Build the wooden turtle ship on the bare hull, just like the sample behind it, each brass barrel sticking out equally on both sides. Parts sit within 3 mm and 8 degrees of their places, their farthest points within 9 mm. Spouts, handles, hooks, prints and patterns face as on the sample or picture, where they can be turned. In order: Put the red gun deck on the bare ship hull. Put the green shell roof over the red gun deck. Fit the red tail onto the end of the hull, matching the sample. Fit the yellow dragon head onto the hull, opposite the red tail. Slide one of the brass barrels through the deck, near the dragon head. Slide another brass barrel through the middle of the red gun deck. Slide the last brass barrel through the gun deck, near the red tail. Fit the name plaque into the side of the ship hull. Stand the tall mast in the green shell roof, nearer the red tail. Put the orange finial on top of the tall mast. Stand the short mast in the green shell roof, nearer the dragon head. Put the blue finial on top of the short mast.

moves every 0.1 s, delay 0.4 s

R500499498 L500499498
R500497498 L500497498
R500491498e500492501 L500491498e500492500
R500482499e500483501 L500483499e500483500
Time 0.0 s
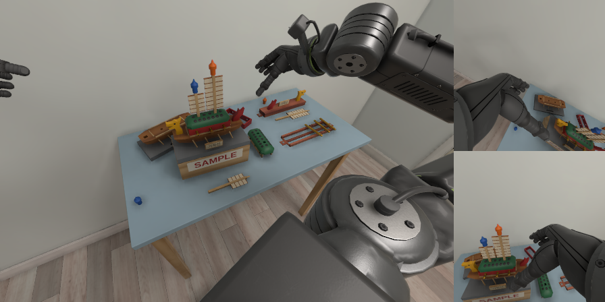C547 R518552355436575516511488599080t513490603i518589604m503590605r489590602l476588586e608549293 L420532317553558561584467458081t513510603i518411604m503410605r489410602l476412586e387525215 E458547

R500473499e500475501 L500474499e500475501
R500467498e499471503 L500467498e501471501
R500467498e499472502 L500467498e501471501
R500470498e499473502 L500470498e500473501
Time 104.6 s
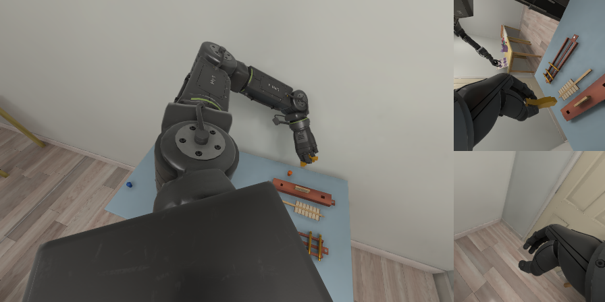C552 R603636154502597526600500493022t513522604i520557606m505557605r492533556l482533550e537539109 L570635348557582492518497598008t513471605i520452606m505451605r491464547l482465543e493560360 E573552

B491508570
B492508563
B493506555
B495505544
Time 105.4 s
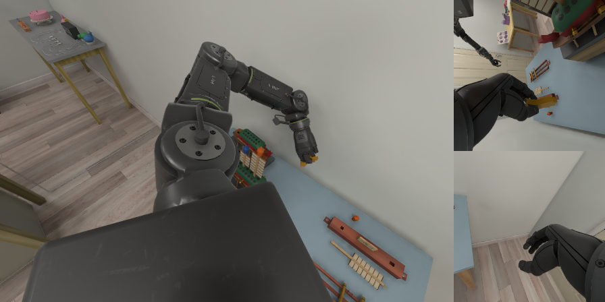C552 R603635154502597525600500493022t513522604i520557606m505557605r492533556l482533550e540539110 L570635348557582492518497598008t513471605i520452606m505451605r491464547l482465543e490560360 E573552

hold
hold
hold
hold
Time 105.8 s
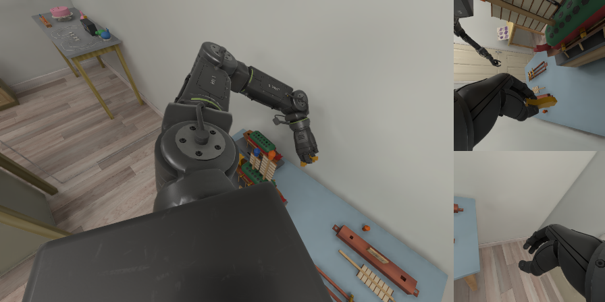C552 R603635154502597525600500493022t513522604i520557606m505557605r492533556l482533550e540539110 L570635348557582492518497598008t513471605i520452606m505451605r491464547l482465543e490560360 E573552

hold
Le497508499
hold
Le493514498
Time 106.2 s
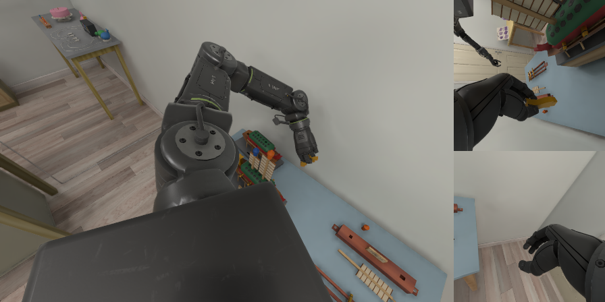C552 R603635154502597525600500493022t513522604i520557606m505557605r492533556l482533550e540539110 L570635348557582492518497598008t513471605i520452606m505451605r491464547l482465543e490560360 E573552

Le494514498
Le492517497
Lt503487496e494516497
Le493518496
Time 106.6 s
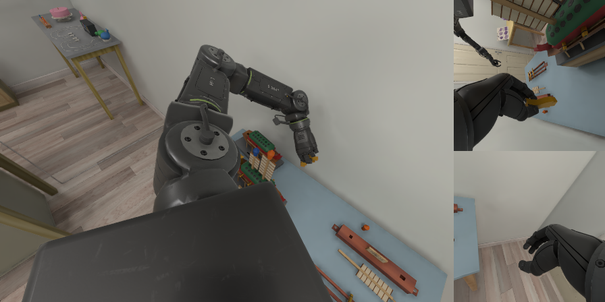C552 R603636154502597525600500493022t513522604i520557606m505557605r492533556l482533550e540539110 L570635348557582492518497598008t513471605i520452606m505451605r491464547l482465543e489562360 E573552

Le494518496
Le494519495
Le495519495
L497500505500497500500
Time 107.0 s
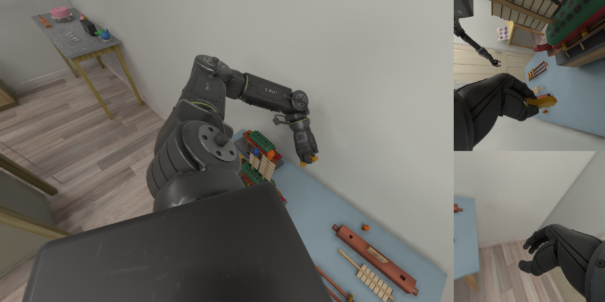C552 R603635154502597525600500493022t513522604i520557606m505557605r492533556l482533550e540539110 L570635348556582492518497598008t513472605i520452606m505451605r491464547l482465543e487567359 E573552

L494501512500495500500
L489502525500490500500
L484504536500486501500e486494500
L479506547500481501500
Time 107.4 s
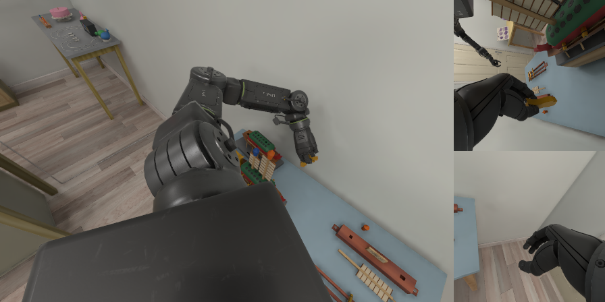C552 R603636154502597525600500493022t513522604i520557606m505557605r492533556l482533550e540539110 L570635348556582492518497598008t514472605i520452606m505451605r491464547l482465543e485573358 E573552

L474507555500478501500
L472508559500476501500
L470509559500475501500
L469509558500475501500
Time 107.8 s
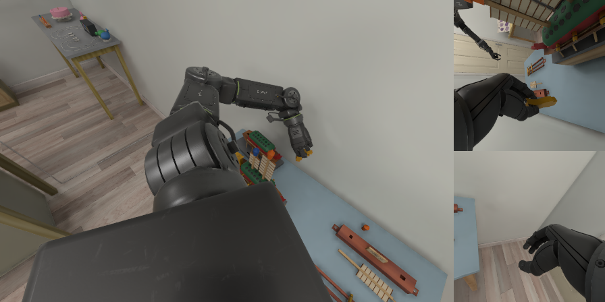C552 R603635154502597526600500493022t513522604i520557606m505557605r492533556l482533550e540539110 L567636356556583499507497600008t514472605i520452606m505451605r491464547l482465543e482573358 E573552

L468510557500475501500
L467510555500475501500
L467510553500475501500
L468510548500475500500
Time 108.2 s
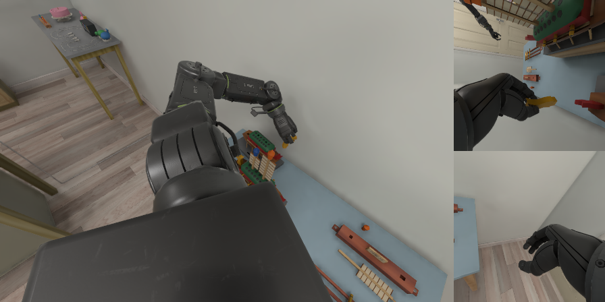C552 R603635154502597526600500493022t513522604i520557606m505557605r492533556l482533550e540539110 L558639376554583513480498598008t514472605i520452606m505451605r491464547l482465543e477569358 E573552

L469511543501475500500
L472511537501475500500
L474511532501475500500
L478510527501475500500
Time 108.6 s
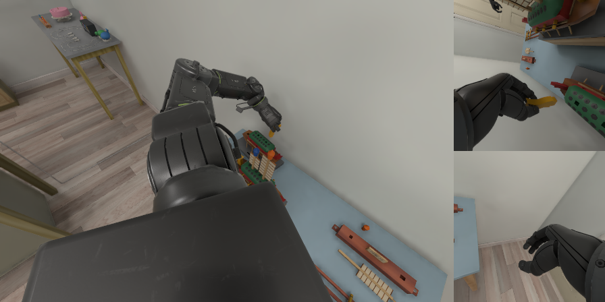C552 R603635154502597526600500493022t513522604i520557606m505557605r492533556l482533550e540539110 L547643394547584526453498588008t514472605i520452606m505451605r491464547l482465543e475568358 E573552

L481509522502475499500
L484509518502475499500
L486509514502475499500
L489508512501475500500
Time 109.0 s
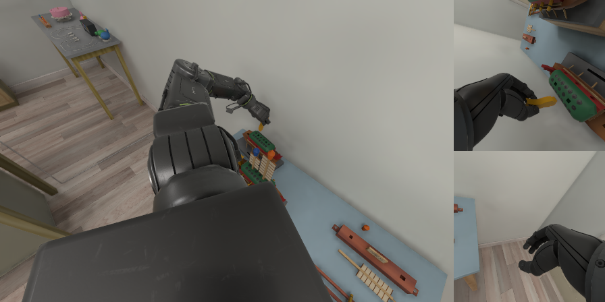C552 R603635154502597525600500493022t513522604i520557606m505557605r492533556l482533550e540539110 L538647407538584539430498572008t514472605i520452606m505451605r491464547l482465543e473569357 E573552

L490507510501475500500
L492507508501475499500t501487495m500505497
L494507507501475499500
L495507506501475499500
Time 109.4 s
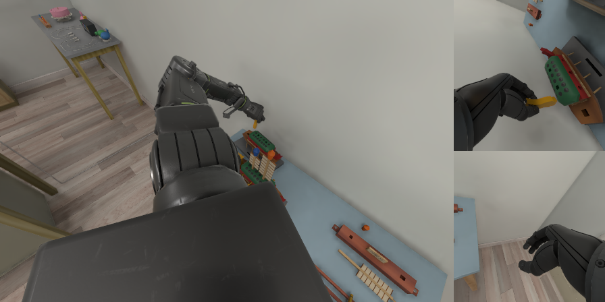C552 R603635154502597525600500493022t513522604i520557606m505557605r492533556l482533550e540539110 L533650414526583550413498549008t514472605i520452606m505451605r491464547l482465543e471567357 E573552

L496507505501475500500
L496507504501475500500
L496507504501475500500
L496506503501475500500
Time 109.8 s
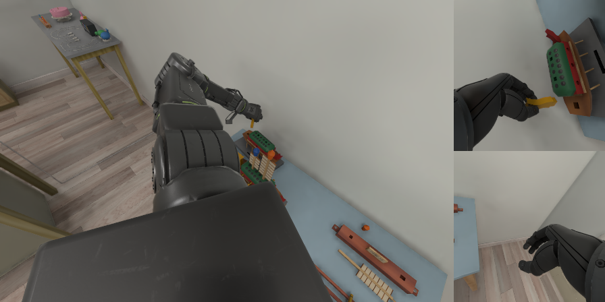C552 R603635154502597525600500493022t513522604i520557606m505557605r492533556l482533550e540539110 L530653417512582556403499522008t513472604i520452606m506451605r491464547l482465543e469565357 E573552

L497506503502475499500
L498505503502475499500
L499505502502475499500
L499505502501475500500
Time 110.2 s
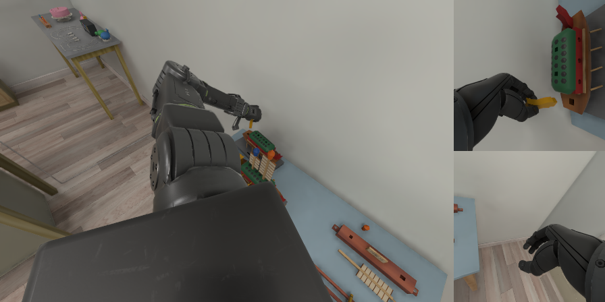C552 R603635154502597525600500493022t513522604i520557606m505557605r492533556l482533550e540539110 L529655419497582557400499497008t513472604i520452606m506451605r491464547l482465543e466569355 E573552

L500506501501476500500
L501506501501476500500
L500508501501477499500
L500512501501481499500
